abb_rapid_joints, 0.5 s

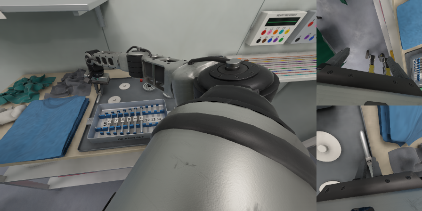R joints 74 29 -75 30 -94 70 -128, 635 -335 28, 20 15 -97, 78 57 24, 16. L joints 105 46 -90 85 -80 101 -140, 492 254 256, 0 0 -100, 0 -100 0, 110. Torso joints 414. Base. Head -60 48. Camera 79 -68 466, 34 -58 -74, -87 -50 0
T_ROB_R: MoveAbsJ [73.8,28.9,-74.9,30.4,-94.5,70.1,-127.6], vmax, fine, tool0;
T_ROB_R: g_MoveTo 16.1;
T_ROB_L: MoveAbsJ [104.9,45.8,-90.2,85.3,-80.4,101.2,-139.6], vmax, fine, tool0;
T_ROB_L: g_MoveTo 110.0;
Set_torso [414.5];
Set_base [0.0,0.0,0.0];
Set_head [-60.0,47.9];

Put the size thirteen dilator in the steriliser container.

T_ROB_R: MoveAbsJ [75.5,31.3,-75.1,35.1,-94.7,72.4,-125.2], vmax, fine, tool0;
T_ROB_R: g_MoveTo 13.7;
T_ROB_L: MoveAbsJ [104.9,45.9,-90.2,85.3,-80.4,101.2,-139.5], vmax, fine, tool0;
Set_base [0.0,0.1,0.0];
